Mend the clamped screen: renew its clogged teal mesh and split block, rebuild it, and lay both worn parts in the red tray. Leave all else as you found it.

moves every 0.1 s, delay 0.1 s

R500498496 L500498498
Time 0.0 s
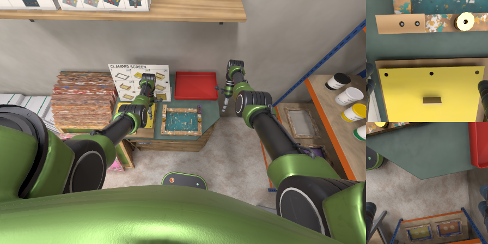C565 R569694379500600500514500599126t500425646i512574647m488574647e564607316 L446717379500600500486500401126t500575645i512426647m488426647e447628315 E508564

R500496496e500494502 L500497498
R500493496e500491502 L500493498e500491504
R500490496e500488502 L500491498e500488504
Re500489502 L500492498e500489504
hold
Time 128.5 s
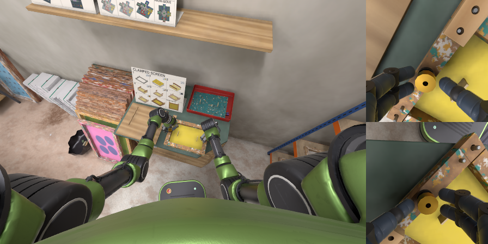C562 R541732338486598486433480429030t500476645i512523646m488524646e553654251 L476732356495600496592506539030t500524645i512477646m488477646e449649270 E495562

R499500501501444500500 L500500501502444500500
R500501501502456499500 L500499501502456500500
R500501500502471500500 L500499501502471500500
R500502499501483500500 L500500500501482500500
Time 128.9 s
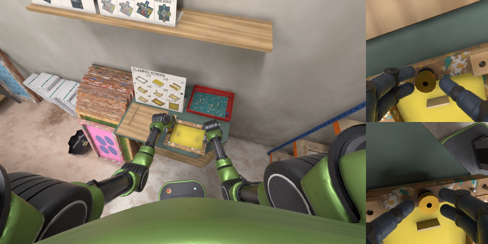C562 R541732339497598482484481403030t500476645i512523646m488524646e553654249 L476732357498600495554505584030t500524645i512477646m488477646e449651264 E495562

hold
hold
hold
hold
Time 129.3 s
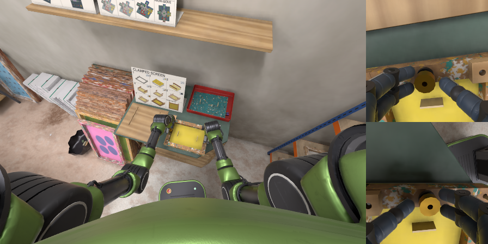C562 R541732338497598481488481403030t500476645i512523646m488524646e554654248 L476732357498600495550505586030t500524645i512477646m488477646e450651263 E495562

R499499499500501500500t500504500i500497500m500496500 L500499499501501500500t500496500i500504500m500504500
R500499499500502500500t500508500i500493500m500492500 L500499499501503500500t500492500i500507500m500507500
R500499499500503500500t500505498i500496499m500496499 L500499499500504500500t500495499i500504499m500504499
R500500499500505500500t500502500i500498500m500498500 L500499499500505500500t500498500i500502500m500502500
R500500499500512500500i500496500 L500499499500511500500t500496500i500499500m500504500
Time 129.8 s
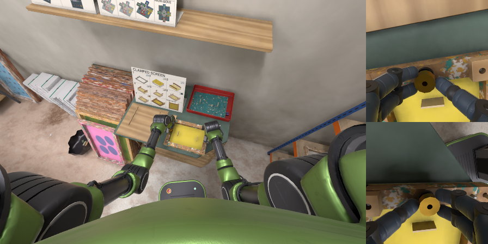C562 R541732338497598481485481403021t500481645i512518646m488519646e554654248 L476732357498600496553505584020t500518645i512480646m488482646e449651263 E495562

R501499499500521500500t500498501m500501501 L500500498500521500500t500497501
R501499498500537500500 L500500498500537500500t500496500m500504500
R502499498500552500500t500505499i500498499m500496499 L500500498500552500500t500496498i500504499m500503499
R501500498500563500500t500511496i500494497m500491497 L500500498500563500500t500488494i500510497m500508497
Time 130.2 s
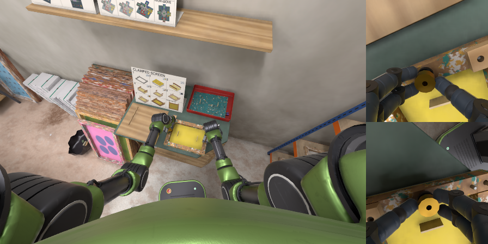C562 R542732338490598483450480415020t500480645i512515646m488519647e553654249 L476732356495600497580506559018t500517646i512480646m488484647e449650266 E495562

R501500498500568500500t500517493i500490496m500487495 L500500498500568500500t500480490i500516494m500513494
R501499497500569500500t500519492i500487495m500487495 L500499498500570499500t500480490m500514494
R500499497499570499500t500519492i500486495m500487495 L499499498500570499500t500481491i500514495m500514494
R500499497499570499500i500486494m500486495 L499498498499570499500
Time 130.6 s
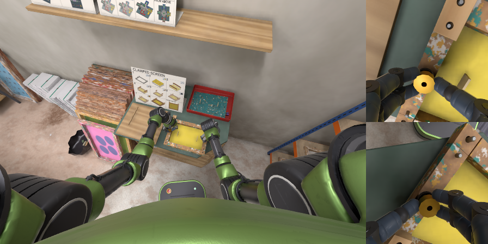C562 R542733337480598496405480478015t500483644i512515645m488516646e552654253 L476732356494600502598506483014t500515644i512483646m488485646e450646277 E495562

R499498497499570500500 L499498498499570500500t500482492m500515494
R499498497499570500500 L499498498499570500500
R498498497499570500500 L499498498499570500500
R498499497499570500500 L499498498499570500500
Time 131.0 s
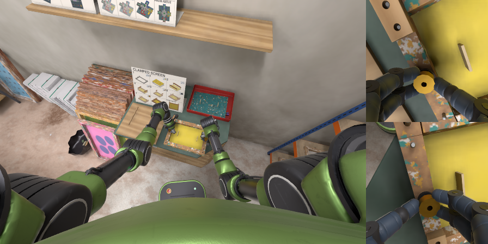C562 R542733337484598512419480555014t500483644i512514645m488516646e552654257 L476732355497600506554506416014t500515644i512483646m488485646e454639290 E495562

R498499498499570501500 L499498498499570501500
R497498498499570501500 L499498498499571501500
R497498499499570501500 L499498499499571501500
R497498499499570501500 L499498499499571501500
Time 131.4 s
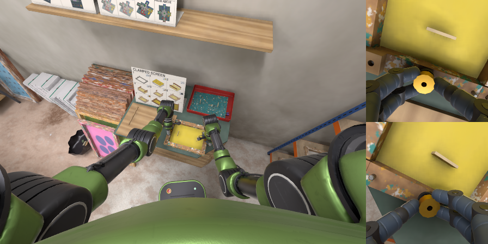C562 R541733336498598520486480597014t500483644i512514645m488516646e552654259 L476732355503600506475506403014t500515644i512483646m488485646e459633296 E495562

R497498499500570501500 L500498499500571501500
R497498500500570501500 L500498499501571501500
R497498500500570501500 L500499499501571501500
R497498501500570501500 L500499499501570502500
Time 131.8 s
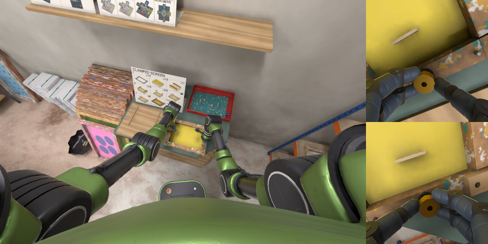C562 R541733337513598515562480576014t500484644i512514645m488516646e553654258 L475732356507600502412507454014t500515644i512483646m488485646e461638288 E495562

R497498501500570501500 L500499499501570502500
R498498501501570501500 L500499499501571501500
R498498501501569501500 L500499499501571501500
R499498501501569501500 L501499500502571501500
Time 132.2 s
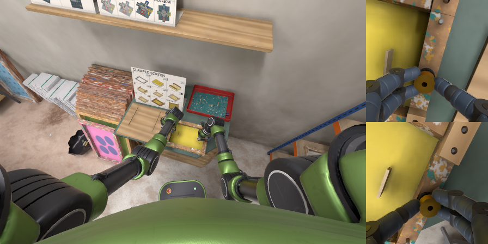C562 R541733337520598501598480505014t500484644i512515645m488516646e553654254 L475732356506600497406507534014t500515644i512483646m488485646e459645276 E495562

R499498501501569501500 L501499500502571500500
R500498501501569500500 L501499500502570500500
R500498502501566500500t500517493i500485494m500485494 L501499500502566500500
R500498502501557500500 L500498500503557500500
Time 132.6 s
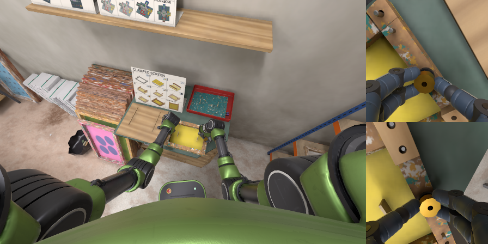C562 R541733338513598486571480432014t500484644i512515645m488516646e553654250 L476732356502600493460507592014t500515644i512483646m488485646e453650266 E495562

R500498502502544500500 L500498500503544499500
R499498501502527499500 L500498500502527499500
R499498500501513499500 L500498500502513499500
Lt500487495i500510496m500510496
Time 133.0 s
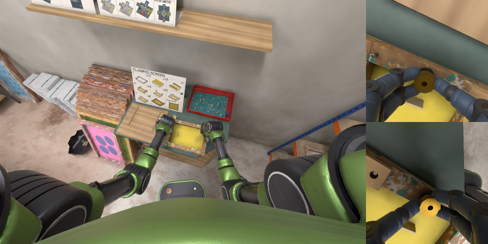C562 R541733338507598483539481410014t500484644i512515646m488516646e553654248 L476732356500600494499506600014t500515644i512483646m488485646e451651263 E495562

Lt500486494i500511496m500511496
R500498500 Lt500484493i500513495m500513495
L500498500500500500500t500482492i500514495m500514495
hold
hold
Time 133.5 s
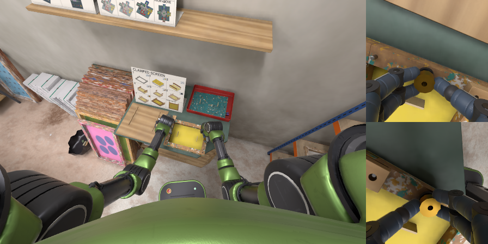C562 R541733338506598482538481409014t500484644i512515646m488516646e553654248 L476732356500600495500505600014t500515644i512483646m488485646e451651263 E495562

Lm500514494
R500499499500500500500
hold
hold
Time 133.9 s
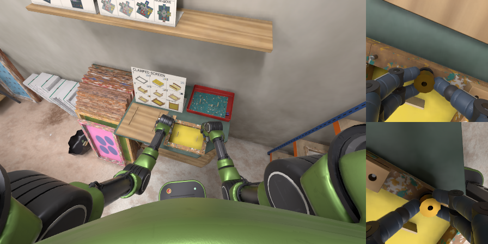C562 R541733338506598482538482409014t500484644i512515646m488516646e553654248 L476732357500600495500505600014t500515644i512483646m488485646e451651263 E495562

hold
R500498499500498499500t500510496i500491496m500490496 L501498499501499500500t500489496i500509497m500509497
R500497499500495498500t500502500i500498500m500498500 L501498499500496500500t500498500i500502500m500502500
R499496499501486498500t500499500i500501500m500501500 L500498499500488500500t500501500i500499500m500499500
R499496499501476499500t500498500i500502500m500503500 L500498500500477499500t500502500i500497500m500497500
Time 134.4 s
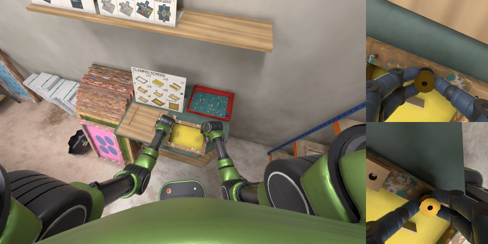C562 R541732338507598483542481411017t500483645i512517646m488517647e554654249 L476732357500600495496505600017t500517645i512482646m488484646e451651263 E495562

R499496498500460499500t500497499i500503499m500503499 L499499499500461500500t500503499i500496499m500497499
R499497498500447499500t500496500i500503500m500504500 L498499499500447500500t500505500i500495500m500495500
R498499497500437500500i500503500 L498499499500437501500t500506500i500495500m500495500
R498500497500433501500t500498500i500502500m500502500 L497499499500432501500t500506501i500498501
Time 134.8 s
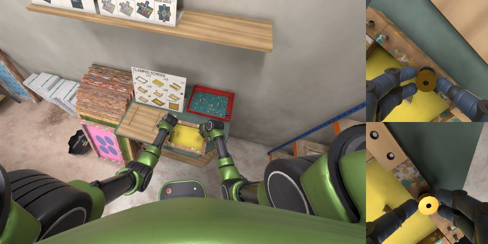C562 R540732338517598490582480447024t500479644i512520646m488521646e553654250 L476732356504600495444507583026t500522645i512477646m488480646e454649267 E495562

R498500497500431501500i500502500 L498499498501431501500t500503501m500497501
R499499496500430500500t500498500i500502500m500501500 L497499497500430501500
R499499496500430500500t500498501 L498499497500430501500
R500499496500431500500t500498501m500501501 L499498497499430501500
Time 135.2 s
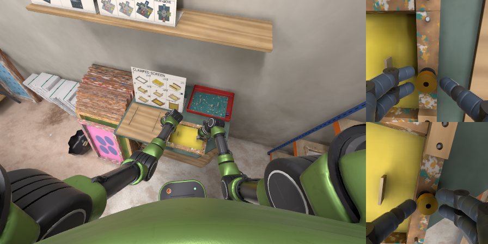C562 R540732337518598507592480534028t500477645i512522646m488522646e553654254 L475732356506600501400506505031t500525646i512476647m488477647e459644278 E495562

R500499496500431500500i500501501 L499498496499430501500
R501499497500431500500m500501500 L500498496499431500500
R502499497499431500500t500499500 L500498496499431500500
R502499498499431500500 L500498496498431499500
